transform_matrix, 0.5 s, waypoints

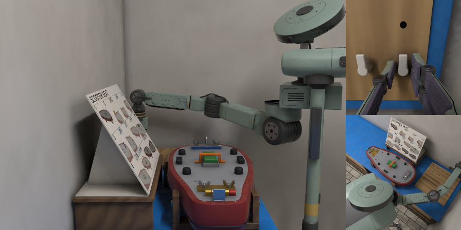R 888 -89 34, 0 0 -100, 93 36 0, 26. Base. Camera 68 1431 451, 39 -91 -15, -92 -39 -2
matrix: -0.362 0.932 0.003 0.888 0.932 0.362 0.001 -0.089 -0.001 0.003 -1.000 0.034; gripper: 0.026
base: 0.000 0.000 0.000

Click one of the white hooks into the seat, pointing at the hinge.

matrix: -0.362 0.932 0.003 0.888 0.932 0.362 0.001 -0.089 0.000 0.003 -1.000 0.034; gripper: 0.000
